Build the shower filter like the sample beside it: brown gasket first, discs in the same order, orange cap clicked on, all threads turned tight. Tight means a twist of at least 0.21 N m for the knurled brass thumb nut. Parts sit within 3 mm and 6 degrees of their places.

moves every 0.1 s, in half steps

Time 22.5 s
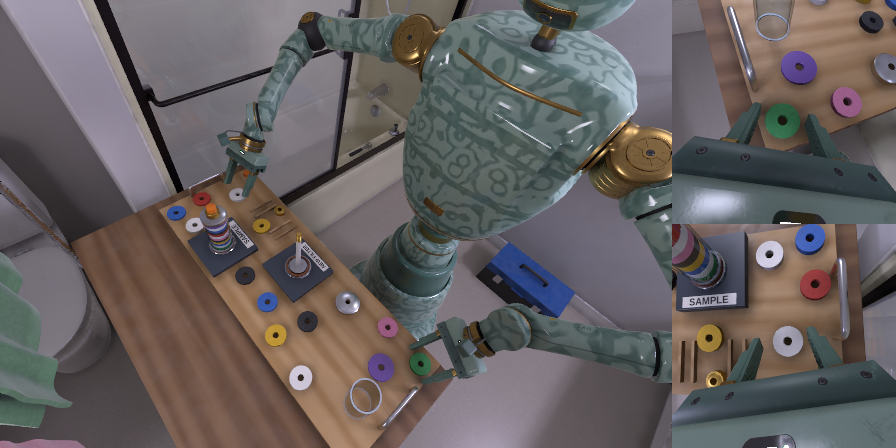C554 R447679405468585458421501561063e495600486 L565684293434574485479500598062e660606280

L500500500500500500476
hold
hold
hold
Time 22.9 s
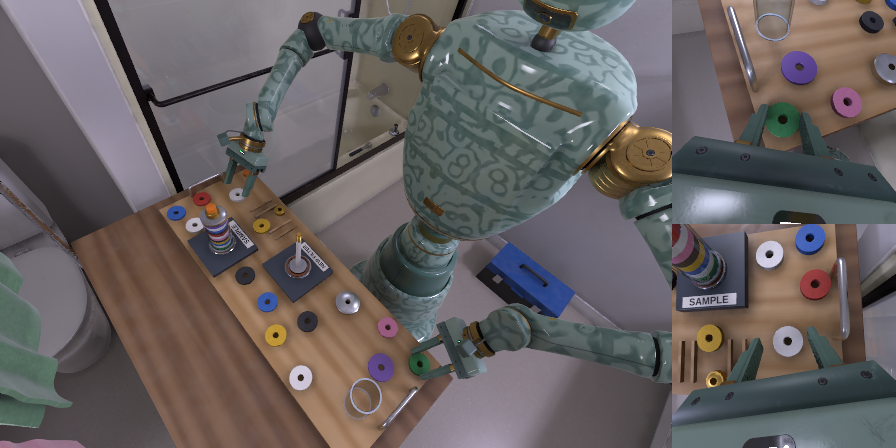C554 R447679405468585458421501561063e495600486 L564684293434574485479500598043e660606280

L500492502
L500480506500500500494
L494462512
L484440524
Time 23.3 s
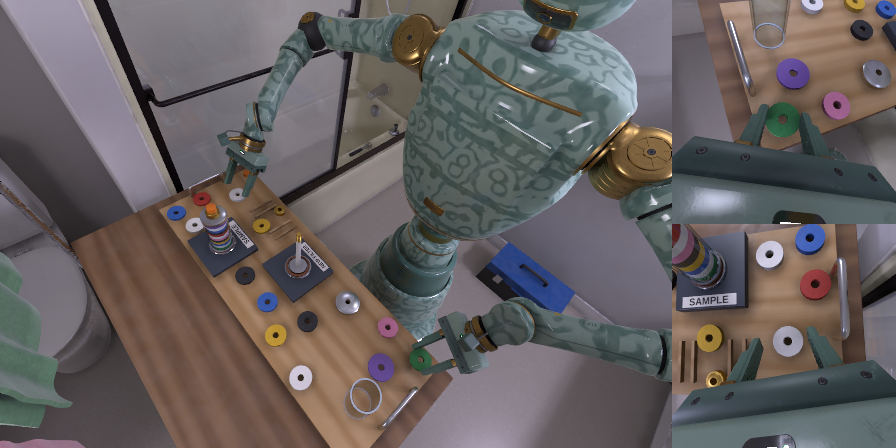C554 R447679405468585458421501561063e495600486 L564680294434574485478500598043e660604279

L470428538
L456430548
L442432554
L432438554
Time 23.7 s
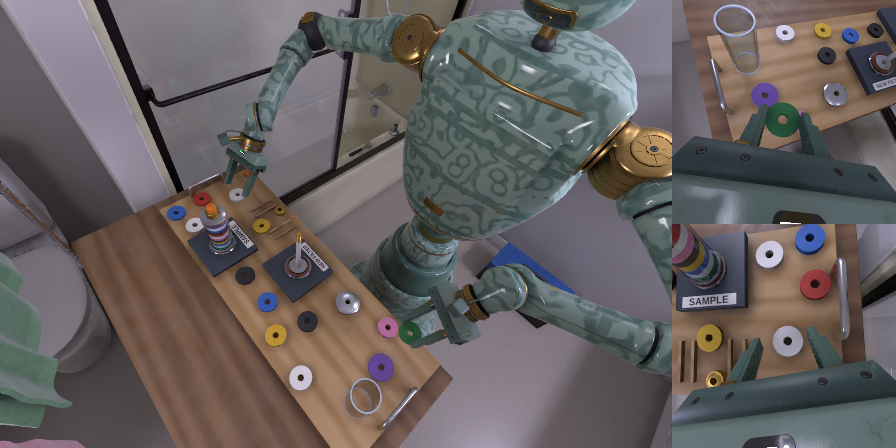C554 R447679405468585458421501561063e495600486 L553663305434574485478500598043e651603277

L426444554
L424450554
L422452552
L420456550e390488511
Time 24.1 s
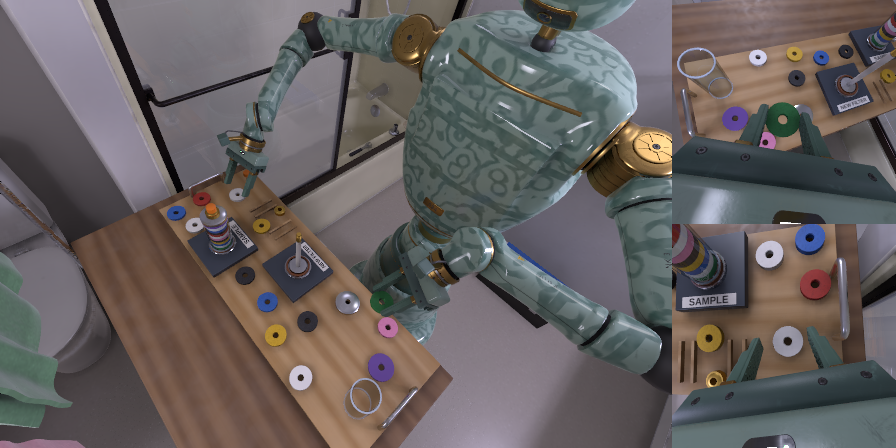C554 R447679405468585458421501561063e495600486 L536652317435574486478500598043e629604276

L418458552
L418462552
L416462552
L416466554
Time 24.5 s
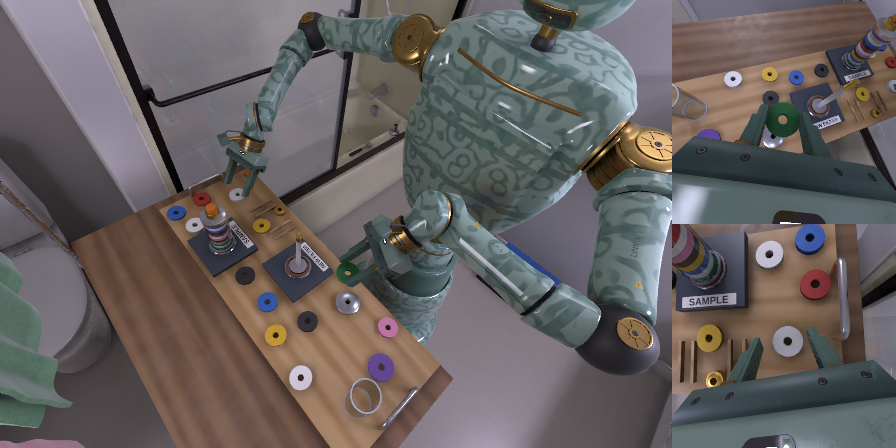C554 R447679405468585458421501561063e495600486 L517644329435574486478500598043e606600282

L416472558
L416476560498502502500
L422484562
L432492562
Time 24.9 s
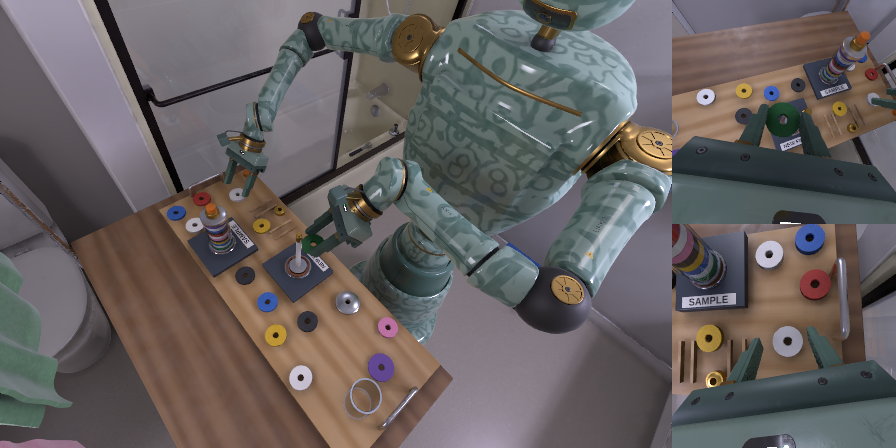C554 R447679405468585458421501561063e495600486 L499640342435574485479501598043e586598294

L450500552
L470504536
L486504520
L496502508
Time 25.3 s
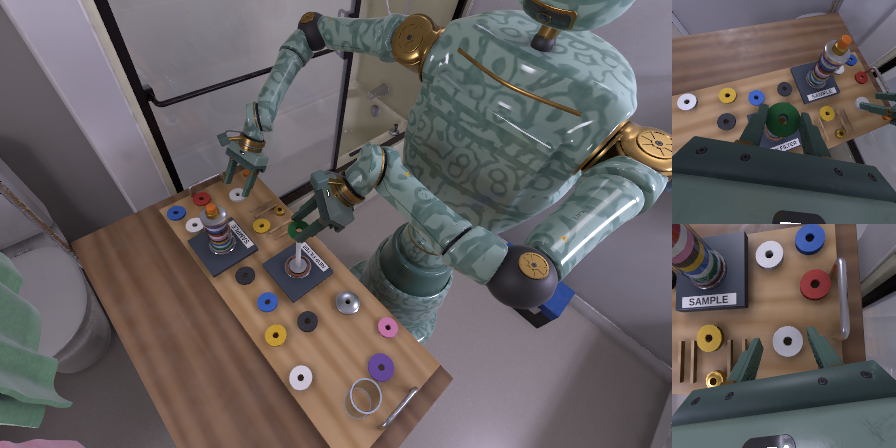C554 R447679405468585458421501561063e495600486 L493640349435574486479500598043e578598303

hold
hold
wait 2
R498504498 L502504498
R496510496 L502508498
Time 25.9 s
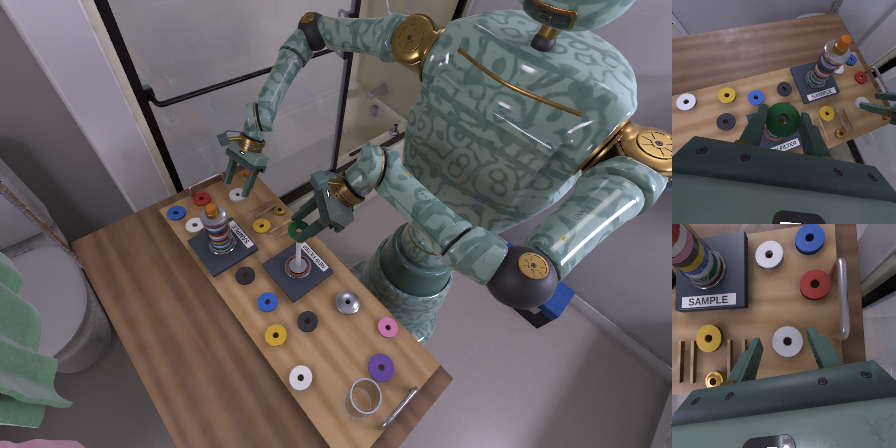C554 R446679405468585458421501561063e495600486 L493641349434574486479500598043e578598303

R496518498 L500514498
R498524500 L500520498
R500524500 L502530500
R500516500 L502542500
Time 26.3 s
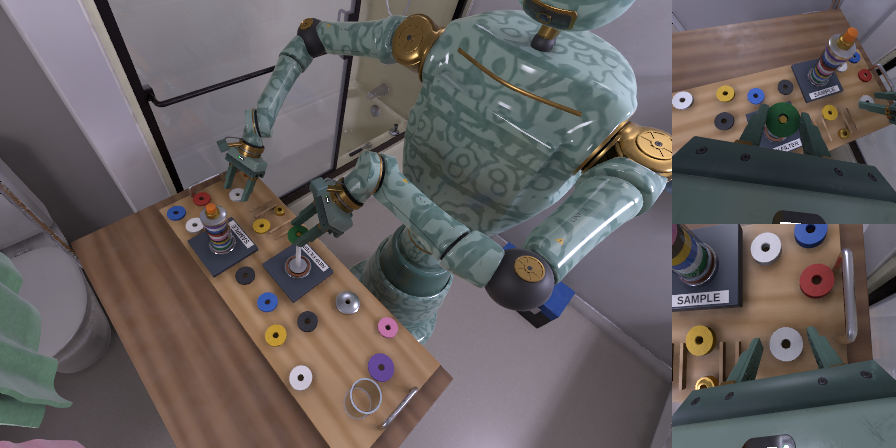C554 R446683404468585458421501561063e495603484 L493644349434574486479500598043e579601303

L502560500
R502502500 L502578500
L500588500
L500588500
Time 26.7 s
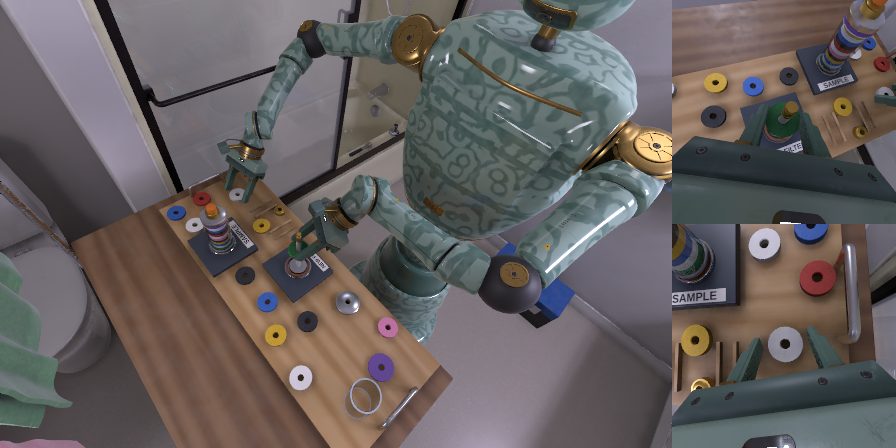C554 R446685404468585458421501561063e495604484 L493662349434574486479500598043e580610306

L502576498
L502562498
L502544498
L502526498
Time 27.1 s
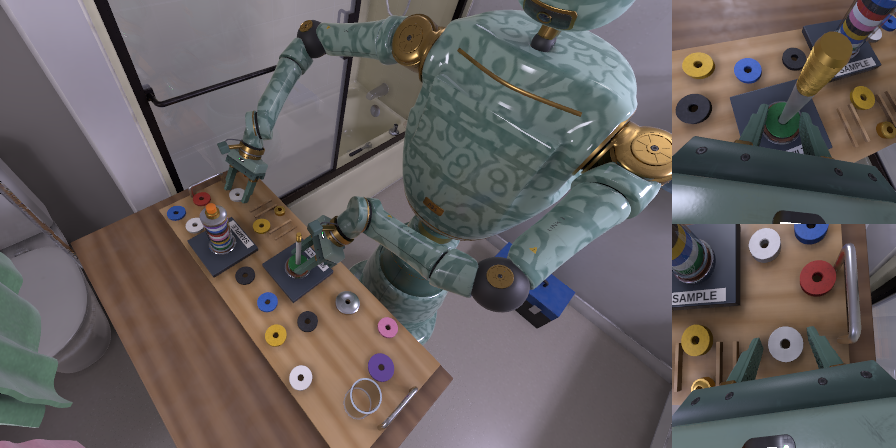C554 R446685404468585458421501561063e495604484 L493676349434574486479500598043e582617309

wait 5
R502498500
hold
hold
R500498500500500500476 L500500498500498500519
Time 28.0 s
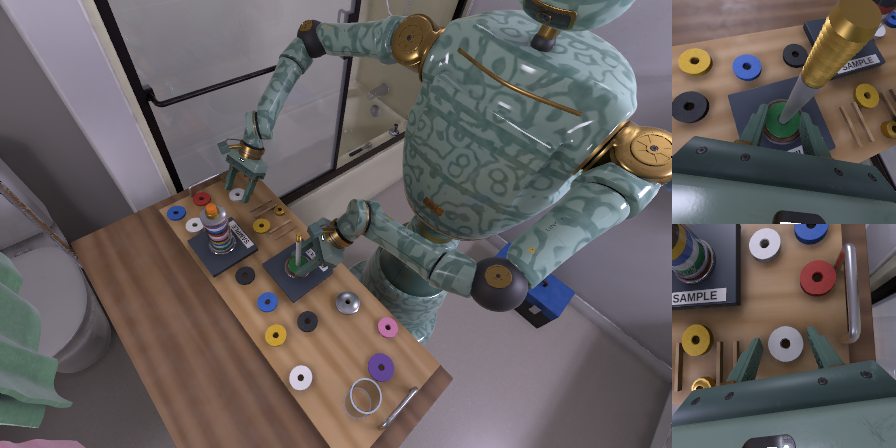C554 R446685404468585458421501561063e495604484 L493678349434574486479500598043e582617309

hold
hold
hold
R502496500 L504498502
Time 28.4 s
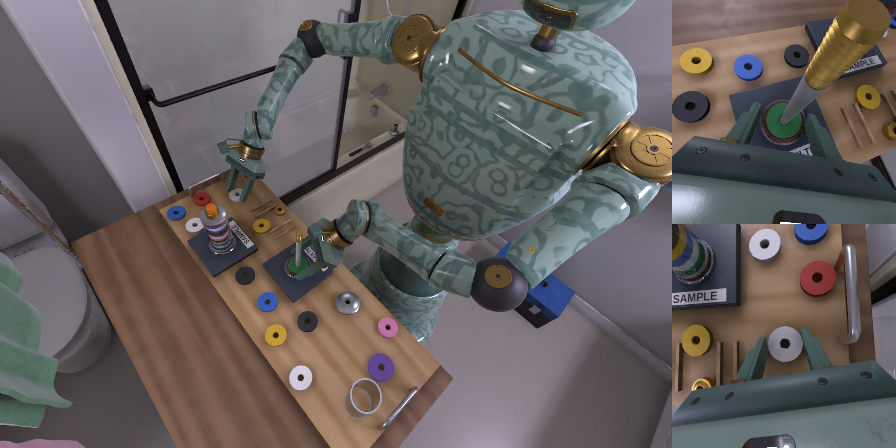C554 R446685404468585458421501561047e495604484 L493678349434574485478500598062e582617309

R504486498500498500500 L514494500
R506472494500496500500 L528488496
R516452486500492500500 L550478482500494500500
R526432474500488500500 L568472462500488500500
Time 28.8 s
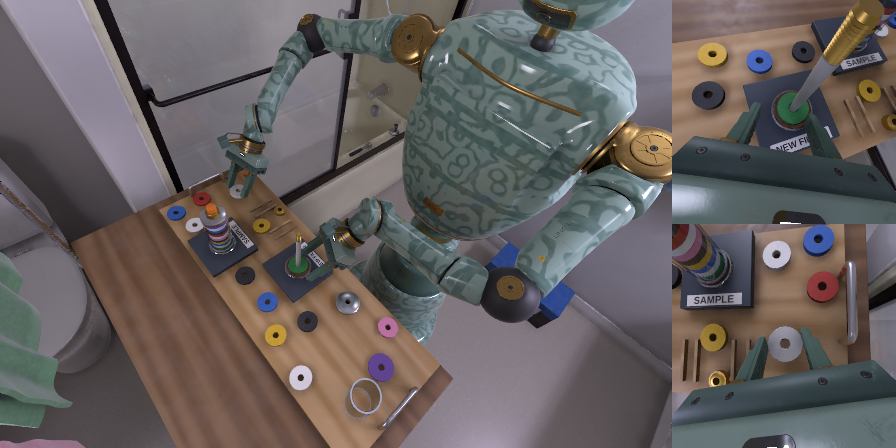C554 R448677402470585456418501558047e495601485 L502674346435574484475500597062e586617305

R536422460500488500500 L566474434500482500500
R544422450500488500500 L554476412500474500500
R548428442500488500500 L538478398500470500500
R550434436500488500500 L527480390500470500500
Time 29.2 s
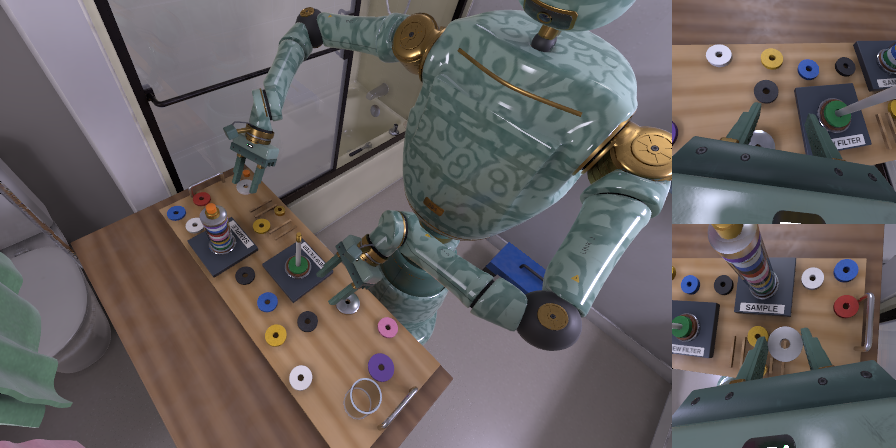C554 R458660391473585454414500550047e494597485 L512669326439574472458500591062e597616294

R554438432500488500500 L516482394500474500500
R556444430500488498500 L512484406498480500500
R558450428500488498500 L508490432
R558456426500488500500 L504496460500496498500
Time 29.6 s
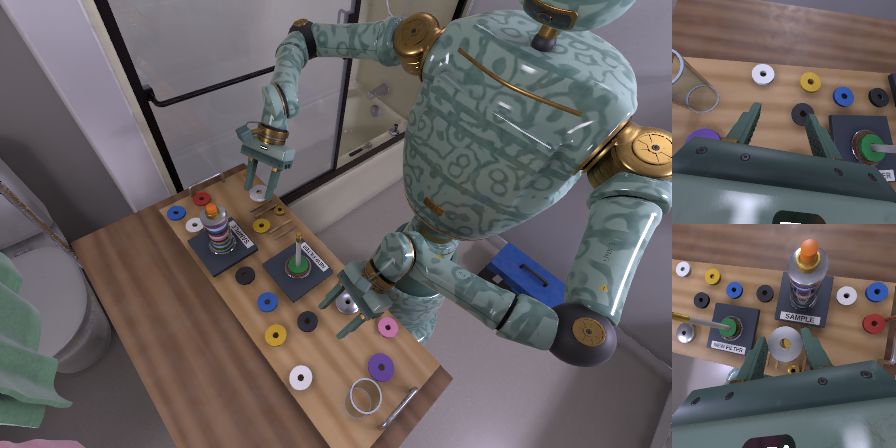C554 R470648375478585452409500542047e489602476 L514667308443574464447500585062e604612287

R560460424500490500500 L502496482
R560466424500490500500 L502498494
R562472422498490500500
R564478420498490500500
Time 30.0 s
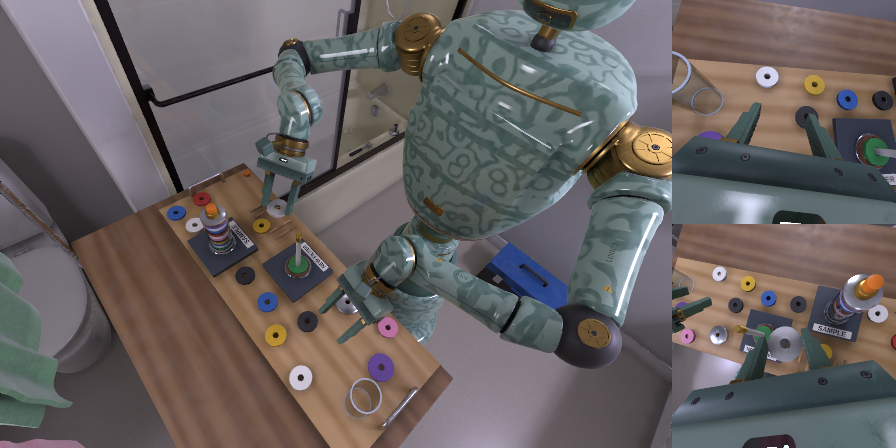C554 R482642360481585450407500536047e485607459 L514667307444574464447500585062e605611286

R562486424500492500500
R554496436500494500500
R540502454500496500500
R524502472
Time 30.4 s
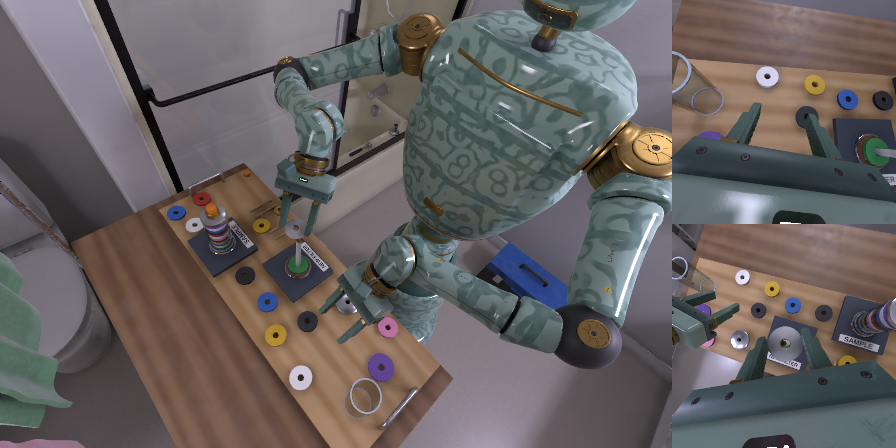C554 R494641345484585450405500531047e484610442 L514667307444574464447500585062e605611286

R512502488498498498500
hold
R500498502500500500500
hold
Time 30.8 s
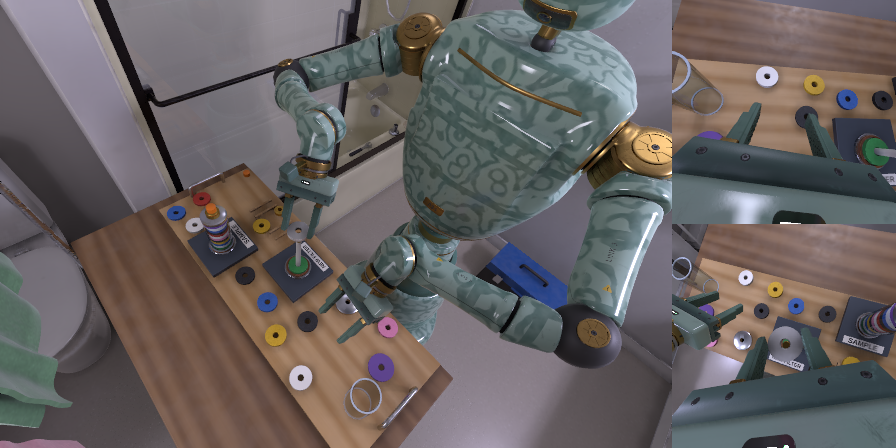C554 R495641345484585449405500531047e484611441 L514667307444574464447500585062e605611286

hold
R502504502
R502508502
R502512502
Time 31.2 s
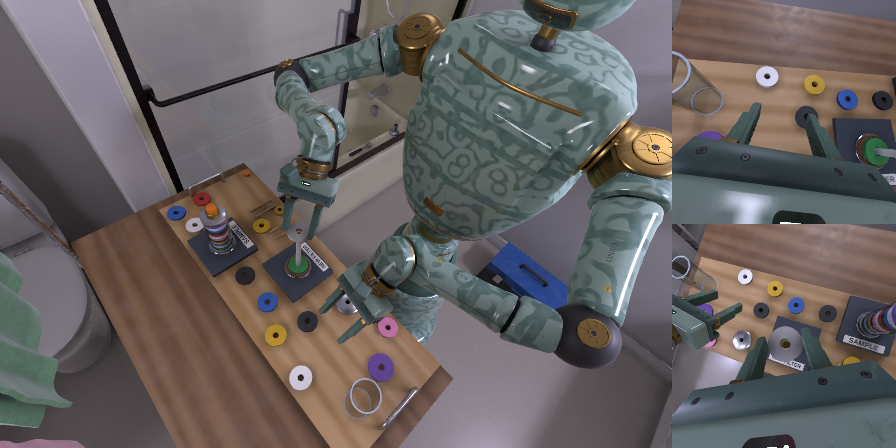C554 R495642345484585449405500531047e484611441 L514667307444574464447500585062e605611286

R502518502
R502522502
R500530502
R500550500
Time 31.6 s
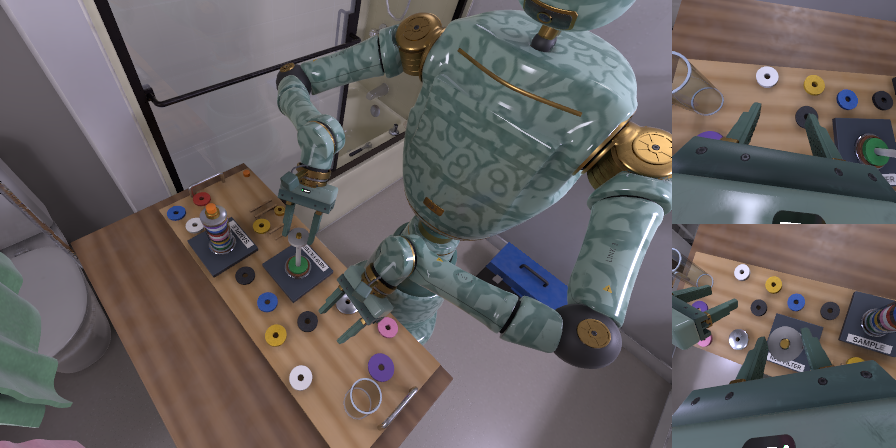C554 R495648345484585450405500531047e485614442 L514667307444574464447500585062e605611286

R500570500
R502584502
R502588502
R502582502
